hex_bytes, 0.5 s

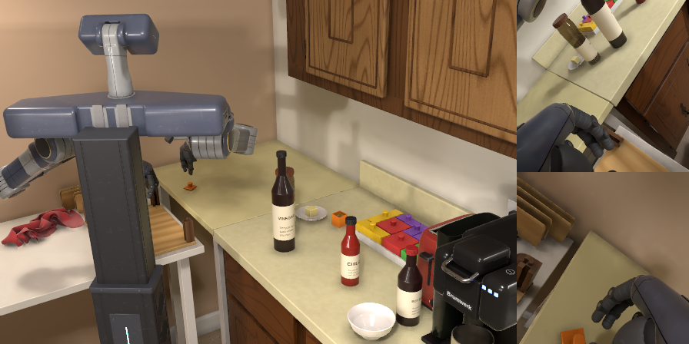R -306 890 2147, 0 100 0, -41 0 91, 22, tips 15 29 124, 24 65 125, 6 66 125, -10 40 66, -21 39 59. L -412 824 1800, 0 100 0, -100 0 -5, 22, tips 15 -29 124, 24 -65 126, 6 -65 125, -10 -40 66, -21 -39 60. Base. Camera 971, -2 39 92, 100 5 0

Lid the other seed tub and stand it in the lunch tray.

7FF8008C7800800800C5B800800800800800800800800800800800800800800800800800800800800800C61800800800800800800800800800800800800800800800800800800
